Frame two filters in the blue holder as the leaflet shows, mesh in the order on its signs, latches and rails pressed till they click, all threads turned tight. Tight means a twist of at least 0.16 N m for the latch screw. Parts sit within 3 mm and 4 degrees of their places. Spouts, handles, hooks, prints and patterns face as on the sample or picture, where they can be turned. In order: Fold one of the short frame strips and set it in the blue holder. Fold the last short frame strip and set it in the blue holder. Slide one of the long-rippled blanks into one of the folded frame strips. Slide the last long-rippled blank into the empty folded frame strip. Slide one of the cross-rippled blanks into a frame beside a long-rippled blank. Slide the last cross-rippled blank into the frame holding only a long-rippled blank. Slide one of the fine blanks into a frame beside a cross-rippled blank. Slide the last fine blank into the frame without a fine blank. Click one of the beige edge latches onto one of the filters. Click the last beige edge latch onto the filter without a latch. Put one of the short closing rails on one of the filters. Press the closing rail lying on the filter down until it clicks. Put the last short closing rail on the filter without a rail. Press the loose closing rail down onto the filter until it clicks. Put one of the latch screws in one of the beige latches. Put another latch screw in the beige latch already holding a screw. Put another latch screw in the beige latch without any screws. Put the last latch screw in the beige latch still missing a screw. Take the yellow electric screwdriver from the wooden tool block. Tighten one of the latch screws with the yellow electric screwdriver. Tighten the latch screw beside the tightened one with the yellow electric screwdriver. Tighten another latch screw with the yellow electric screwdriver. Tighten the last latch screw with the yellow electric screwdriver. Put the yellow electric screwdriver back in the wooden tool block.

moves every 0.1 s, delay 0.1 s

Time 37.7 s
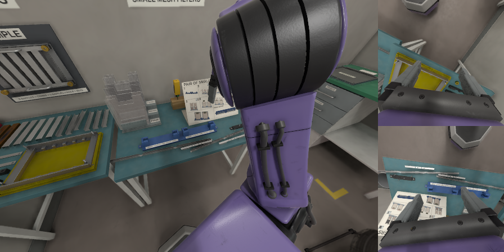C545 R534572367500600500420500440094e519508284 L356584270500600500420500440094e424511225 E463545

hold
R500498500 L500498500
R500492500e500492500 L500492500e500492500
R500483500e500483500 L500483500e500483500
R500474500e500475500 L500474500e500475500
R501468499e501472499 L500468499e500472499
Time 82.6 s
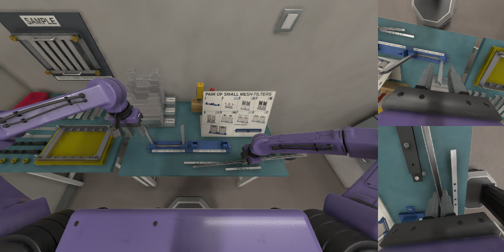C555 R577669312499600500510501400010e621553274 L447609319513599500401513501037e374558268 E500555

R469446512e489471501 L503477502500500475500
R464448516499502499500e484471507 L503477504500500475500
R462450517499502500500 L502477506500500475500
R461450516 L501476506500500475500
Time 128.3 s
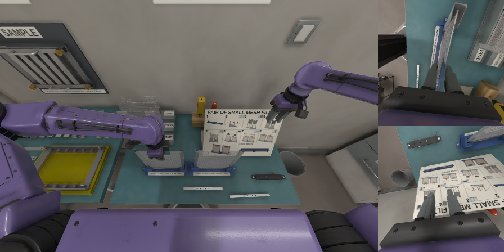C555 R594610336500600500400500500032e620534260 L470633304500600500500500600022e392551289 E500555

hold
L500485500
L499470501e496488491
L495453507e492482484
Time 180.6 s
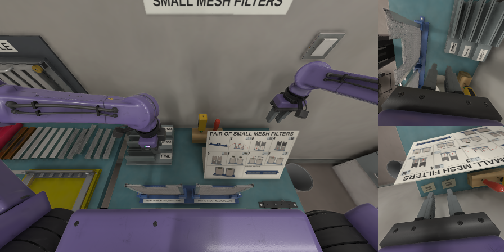C555 R594611336500600499400500500032e620534258 L470612302500600500501500600022e392534278 E500555

hold
L500500501
hold
hold
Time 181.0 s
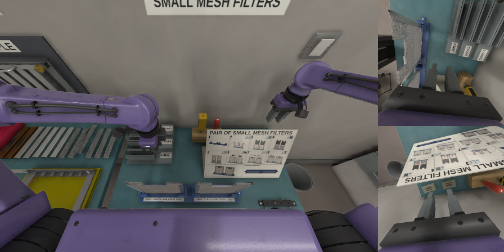C555 R594610336500600500400500500032e620534260 L470611303500600500501500600022e392534280 E500555

hold
hold
hold
hold
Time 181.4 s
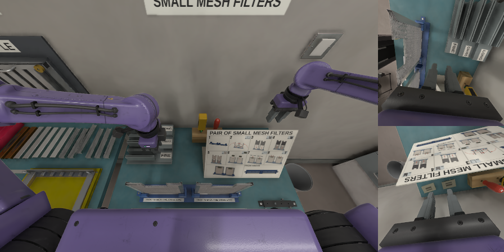C555 R594610337500600500400500500032e620534260 L470611303500600500501500600022e392534280 E500555

R497497516500495500535
R494494528500487500500
R493494527500471500500
R495497516500456500500e501512514
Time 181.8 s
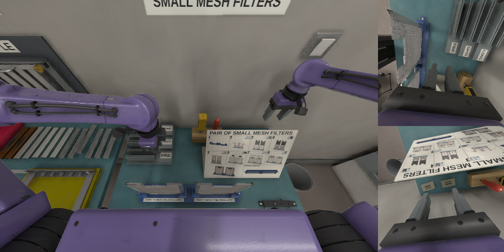C555 R594609340500600500400500495067e618533263 L470611303500600500501500600022e392534280 E500555

R498499506500446500500e509518504
R501499501500443500500e511519500
R502499499500442500500
R501500500500442500500
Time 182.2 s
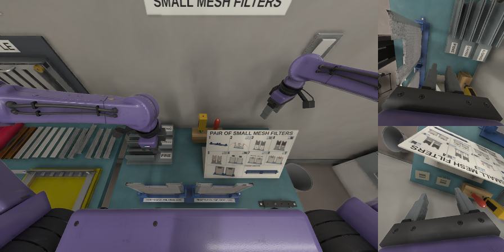C555 R592609344501600499423500437067e620539267 L470611303500600500501500600022e392534280 E500555

R499500500500441500500
R499499503500443500500
R497497515500455500500e497508513
R495494527500469500500
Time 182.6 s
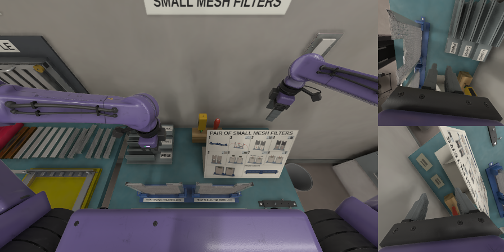C555 R593609344501600500471500404067e622542267 L470611303500600500501500600022e392534280 E500555

R494495526500483500500
hold
hold
R500499500
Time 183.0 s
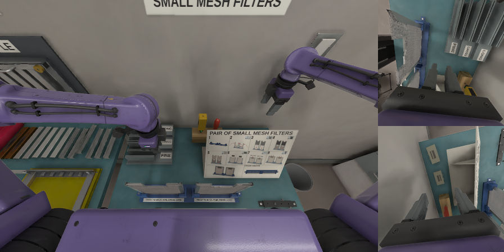C555 R591607352501600499499499400067e618542273 L470612303500600500501500600022e392534279 E500555

hold
R500500500
R497511501500500499500
R492529502500499498500
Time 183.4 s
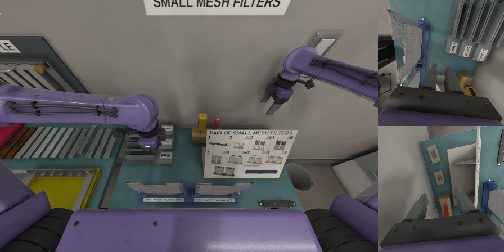C555 R591607352501600500500500400067e618542274 L470611303500600500501500600022e392534280 E500555

R488546503500498496500
R486555503500498496500
R485558504501498495500e491515520
R485559503501498495500
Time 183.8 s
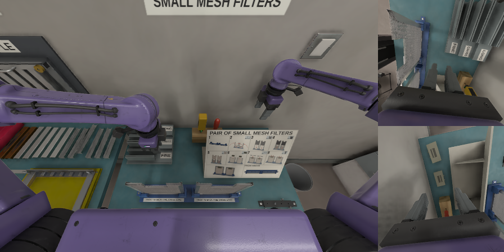C555 R587622353505600500501500400067e615546279 L470611303500600500501500600022e392534280 E500555

R485559503501498495500
R485559503501498496500
R486559503501498496500
R486559503501498496500e481523525
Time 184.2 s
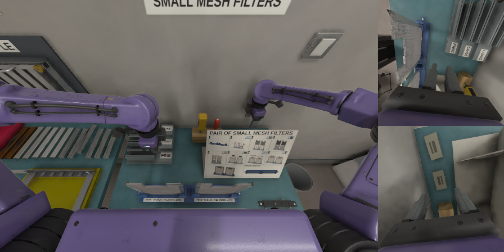C555 R582641354510599500504500400067e610551288 L470611303500600500501500600022e392534280 E500555

R487559503501498495500e479525525
R487559503501498495500e477529525
R490553503501498496500e479528521
R494541502
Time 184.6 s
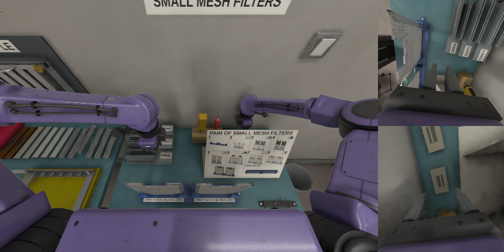C555 R578662355516599501506500400067e602560296 L470611303500600500501500600022e392534280 E500555

R497526501
R499513500
hold
R500501500500500500500
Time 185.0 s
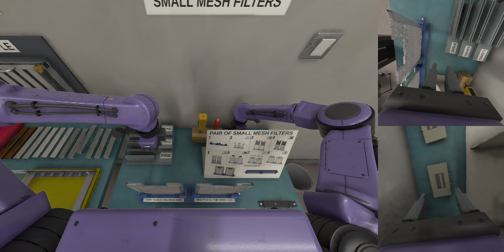C555 R577670356517598501507500400067e600564298 L470611303500600500501500600022e392534280 E500555

hold
hold
R500507500
R500515499
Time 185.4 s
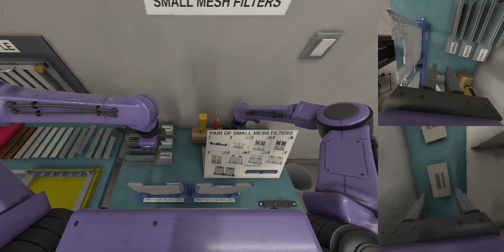C555 R577671356517598501507500400067e600564298 L470611303500600500501500600022e392534280 E500555

R500518499
R500517500
R500515500
R500513500
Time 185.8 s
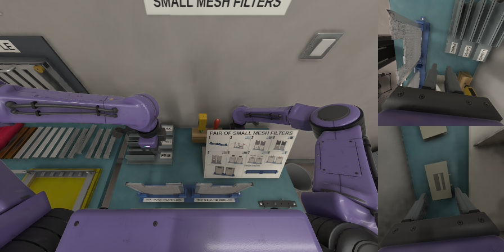C555 R577676355517598501507500400067e599567299 L470611303500600500501500600022e392534280 E500555

R500509499
R500505500
hold
hold
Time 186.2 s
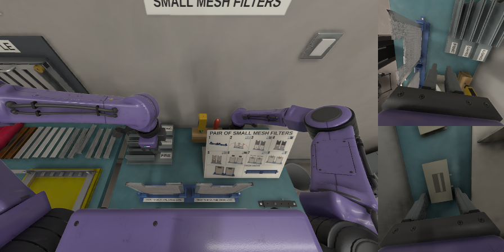C555 R577679355517598501507500400067e597569300 L470611303500600500501500600022e392534280 E500555

hold
R500500500500500500460
R500500500500500500460
R500500500500500500460
R500499500500500500490
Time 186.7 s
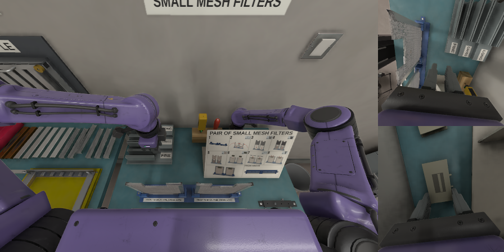C555 R577679356517598501507500400051e597569300 L470611303500600500501500600022e392534280 E500555

R500499500500500500490
R500500500500500500490
R500500499
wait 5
R500485500 L501490500498494496506
R500470501500501501500e511485493 L503481500496487493500
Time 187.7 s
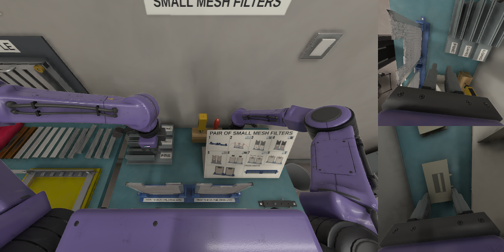C555 R577679355517598501507500400051e597569300 L470611303500600500501500600022e392534280 E500555

R499457501501506504500 L504473501495482490500
R498453500503513507500 L505471501494480489500
R497453499503518509500 L507471503493481489500
R498453500503520511500 L508472506492481490500
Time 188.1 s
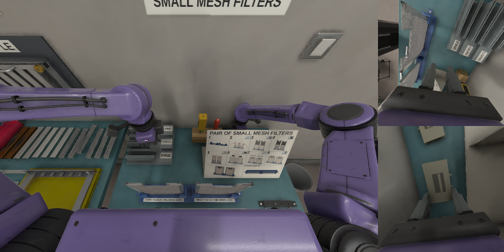C555 R577666356513599503498503400051e604560295 L471603303511599495481507598028e388534274 E500555

R497453500502521511500 L510473509491481490500
R498452501502521512500e520482478 L511475511490481490500
R497452500501521512500e519485478 L513477513490481491500
R497451500501521512500e518487478 L514479515489481491500
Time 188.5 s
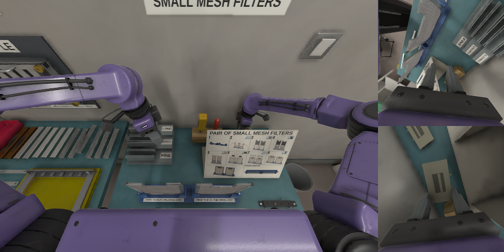C555 R576650356500600504474504404051e611553287 L474594306525596489461520590028e387533273 E500555

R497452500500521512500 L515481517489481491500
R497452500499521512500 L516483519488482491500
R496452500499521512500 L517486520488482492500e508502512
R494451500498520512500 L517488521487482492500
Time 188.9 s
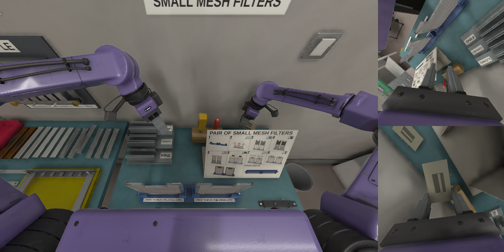C555 R575635356489599506453500412051e614550282 L479588311536592484448534578028e389532274 E500555

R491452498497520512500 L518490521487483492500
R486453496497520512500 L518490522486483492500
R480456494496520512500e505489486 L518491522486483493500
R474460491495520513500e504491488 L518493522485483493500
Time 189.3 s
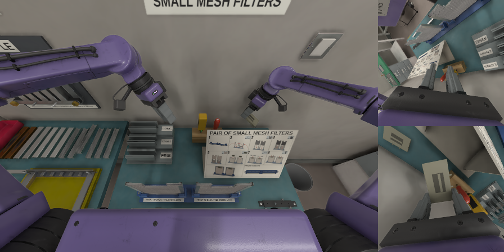C555 R571617355476597508432489427041e617544275 L485584319549584478436552557028e393533280 E500555

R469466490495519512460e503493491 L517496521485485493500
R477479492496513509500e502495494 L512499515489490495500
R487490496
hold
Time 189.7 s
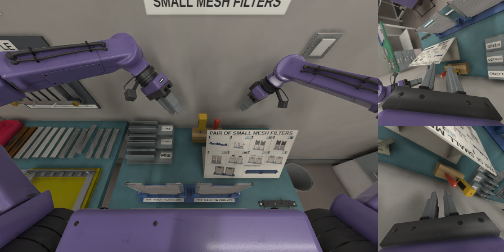C555 R563607352466594509422477442003e618542273 L490583325557577473433563539028e396534284 E500555

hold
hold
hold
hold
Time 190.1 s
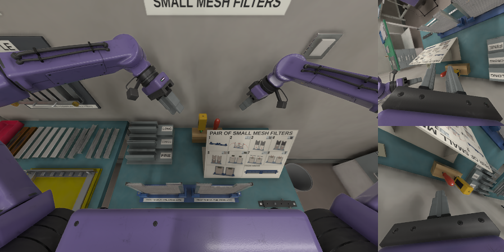C555 R562607352464593509421475443000e618542273 L491583326558577473433564537028e396534284 E500555

R512507500502494497540
R525515501503487494540
R535522501504482491540
R538524501504481491527
R538524501504480491500
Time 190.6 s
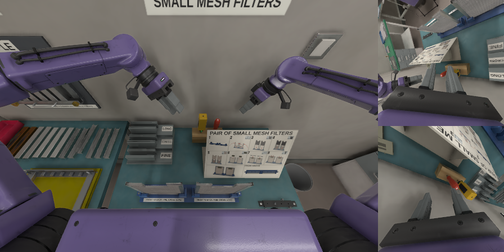C555 R570612352470595507429483432063e620545272 L491583325558577473433564537028e396534284 E500555

R538523502504480491500
R537523501503480490500
R538523502503480490500
R538523501502480491500e504513501
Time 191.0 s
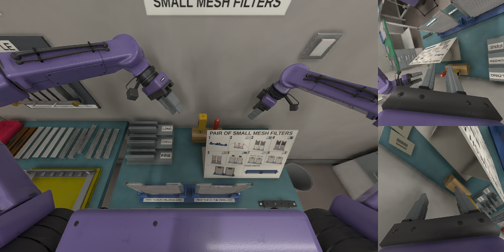C555 R581619353477597506443491418066e621548272 L491583325558577473433564537028e396534284 E500555

R538523502502480491500e504514501
R538523501501479491500
R538523501501479491500
R538523501500479492500
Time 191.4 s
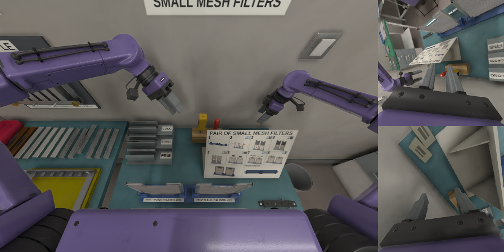C555 R596627353487599503467499406066e622553273 L491583325558577473433564537028e396534284 E500555

R538523501500480492500
R538523501499480492500
R536521501499481492500
R525515501499486494500
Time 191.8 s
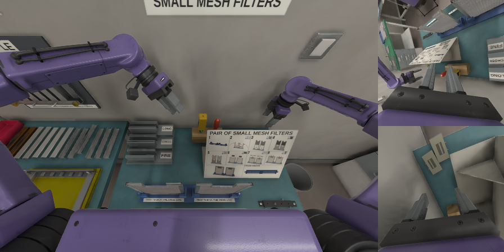C555 R607634354495600501487500401066e622555274 L491583325558577473433564537028e396534284 E500555

R513508501
hold
R501500500
hold
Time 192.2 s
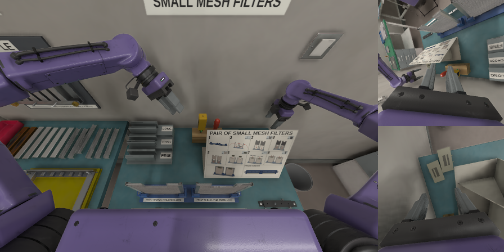C555 R613638354500600500499500400066e622557275 L491583325558577473433564537028e396534284 E500555

hold
R513513496501499500500
R526527492501497500500
R538538488500496500500
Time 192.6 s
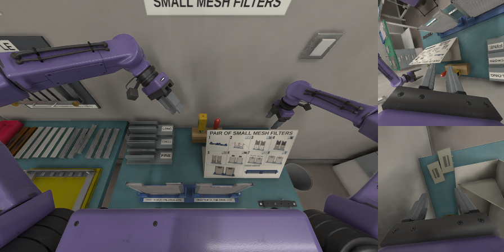C555 R617642353500600500500500400066e623558274 L491583325558577473433564537028e397534284 E500555

R541541488500496500500
R542542488500497500500e505522495
R540542488501497500500e504523498
R537544488501497500500
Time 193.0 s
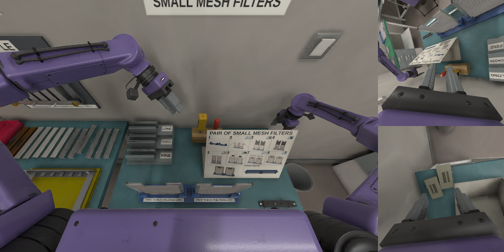C555 R630656349499600500505500400066e624565273 L491583325558577473433564537028e396534284 E500555

R533544489501496499500
R523539493
R512530497
R504517500
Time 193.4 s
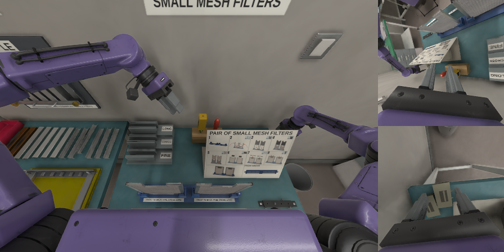C555 R639669346500600500508500400066e623571275 L491583325558577473433564537028e396534284 E500555

R500507500500500500500
hold
hold
R500500500
hold
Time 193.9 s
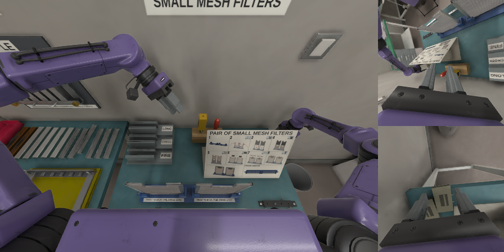C555 R639671346500600500508500400066e622572276 L491583325558577473433564537028e396534284 E500555

R499502501
R497504503
R496507503
R497510503
R498513501
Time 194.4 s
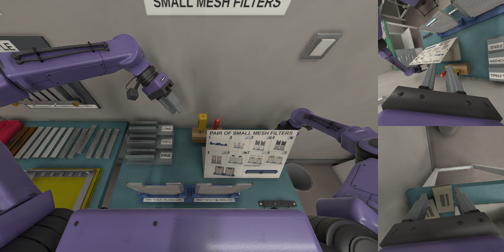C555 R639673347500600500508500400066e621574278 L491583325558577473433564537028e396534284 E500555

R499514501
R500515500
R500514500
R500512500
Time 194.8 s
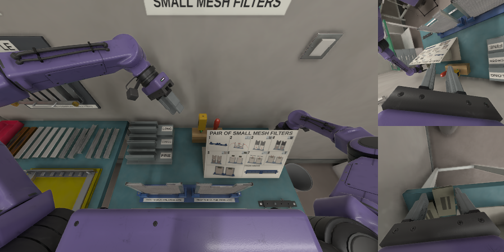C555 R638677347500600500508500400066e620576279 L491583325558577473433564537028e396534284 E500555

R500507500
hold
hold
hold
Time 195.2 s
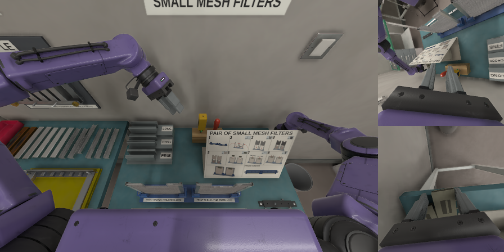C555 R638680347500600500508500400066e619577281 L491583325558577473433564537028e396534284 E500555

R500500499500501500460
R500500500500501500460
R500500500500500500460
R500500500500500500490
R500500500500500500490
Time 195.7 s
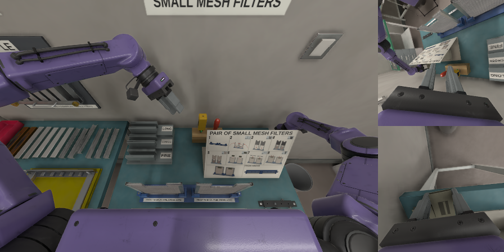C555 R638680347500600500508500400052e619577281 L491583325558577473433564537028e396534284 E500555

R500500500500500500490
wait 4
R500485500 L500483501500492501500
R500469500500501500500 L501466502500485502500
R499449499499505503500 L501451503500479502500
R498437498498510506500e514476480 L500447501500477502500
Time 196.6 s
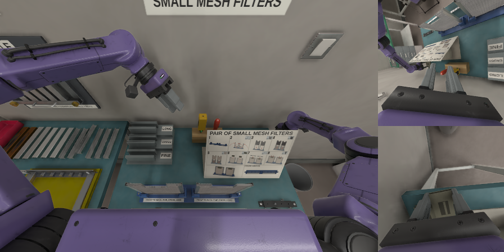C555 R638674347500600500507500400052e621572277 L491576326560577479429563530028e396530279 E500555

R498431498496513508500 L500446502500477501500
R497428499495515509500 L501448504499477500500
R495428499495515509500 L502458505499477499500e500483478
R492428498495515509500 L502473505499477498500
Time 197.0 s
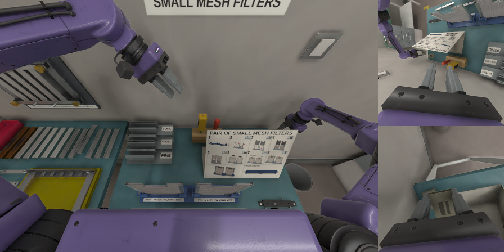C555 R638655347493600498495498400052e624567273 L491561327562578493423562512028e396524273 E500555

R484430497494515509500 L502501504500477497500
R474432495493515509500 L501526504500477497500
R462439493493515508500 L500544504499477496500
R451446491493515508500 L501549504499478496500
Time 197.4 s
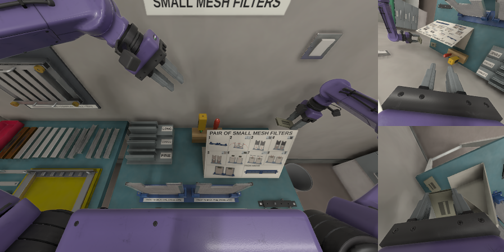C555 R633631346482598495478491403052e626560269 L492558329563577510424564491028e395520267 E500555

R443455490492514508500e503490488 L503540504500484497500
R437463488492514509500e502490490 L507526503
R433470487492514509500e501491494 L506513502
R430475487491515509500e500491495 L504506501
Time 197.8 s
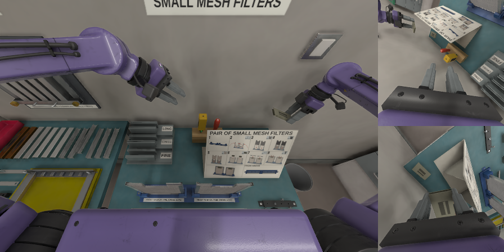C555 R616615343472596491463481409052e627555265 L493571330563574522430567475028e395519264 E500555

R428478487491514508500
R427479487490514508500
R427479487490514508500
R428480487490514508500
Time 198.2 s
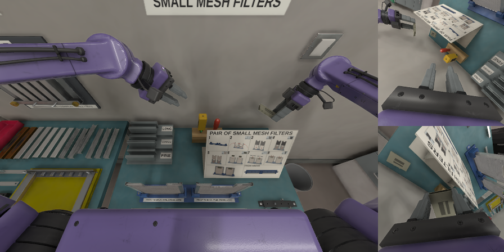C555 R590606339461591487450467420052e626550264 L494573330563574523430567475028e396519265 E500555

R428480487490514508500
R428479487490514508500e492489509
R428479487489513507500
R428479487489513507500
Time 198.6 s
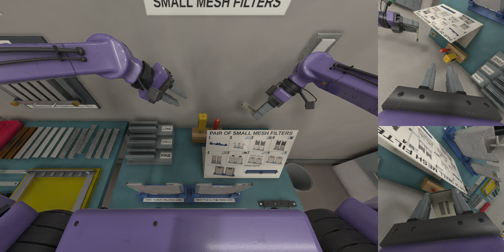C555 R569600335453587484442456432052e624547265 L494573330563575523430567475028e395519265 E500555

R428480487488513507500
R428480487488513508500
R428479487488512507500
R428479487488512507500
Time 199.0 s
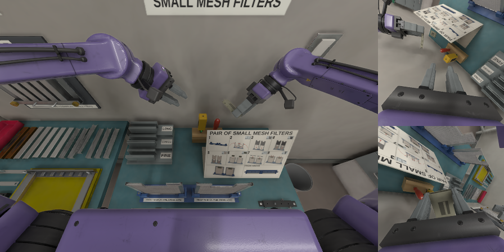C555 R542593330443580481436442449052e618540271 L494573330563574523430567475028e396519265 E500555

R428479487487512507500e477485520
R428479487487512507500
R428479488486511507500
R432480488487510507500
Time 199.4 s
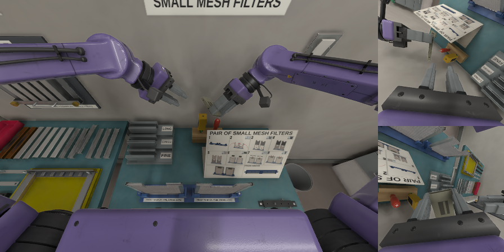C555 R522587327436574478435433465051e612535276 L494573330563574523430567475028e396519265 E500555

R451485492491508505500
R473492495
hold
R498499499499500501500
